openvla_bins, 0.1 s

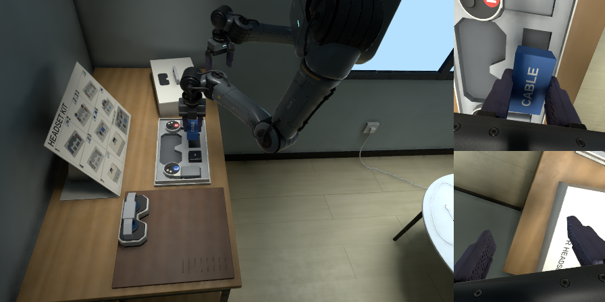R -33 -356 1259, -8 67 74, -80 39 -45, 94. L -129 -89 1130, -7 68 73, 100 0 10, 42. Base. Camera 882, 8 -68 -73

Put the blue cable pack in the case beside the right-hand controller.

128 128 128 128 128 128 255 128 131 134 128 127 126 88 128 128 128
